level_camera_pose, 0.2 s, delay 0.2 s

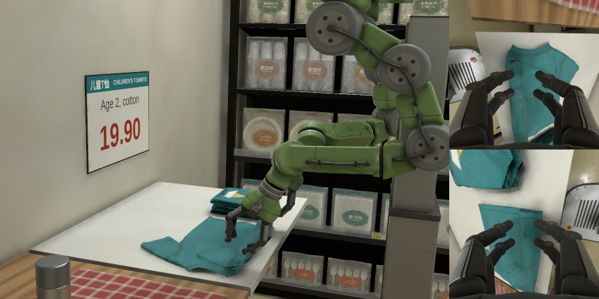R 149 469 1512, -43 89 14, 85 45 -27, 34, tips 18 -25 147, 18 25 147, -18 25 147, -18 -25 147. L 52 470 1228, -43 89 16, -82 -46 33, 34, tips 18 25 146, 18 -25 146, -18 -25 146, -18 25 146. Base. Camera 544, 1 19 98, 100 -3 0
R537617628457589514585545473034t500500500i500500500m500500500r500500500 L513618557457589516418454533034t500500500i500500500m500500500r500500500 B500500500

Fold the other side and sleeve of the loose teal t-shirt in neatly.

R527615631467594511589535471034 L501615564469594515417466544034t500499500
